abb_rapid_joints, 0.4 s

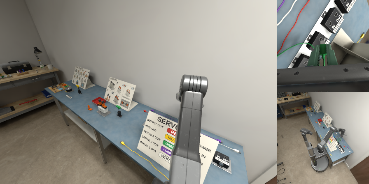R joints -17 56 63 -13 89 -114, 594 40 146, -38 -35 -85, -61 -60 52, 15. Torso joints 538. Base. Camera -94 53 755, 71 50 -50, 58 -82 0
MoveAbsJ [-16.6,56.5,63.4,-13.2,88.9,-113.7], vmax, fine, tool0;
g_MoveTo 14.8;
Set_torso [537.7];
Set_base [0.0,0.0,0.0];

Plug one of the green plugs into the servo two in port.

MoveAbsJ [-20.6,60.3,57.5,3.3,93.2,-143.1], vmax, fine, tool0;
g_MoveTo 0.0;
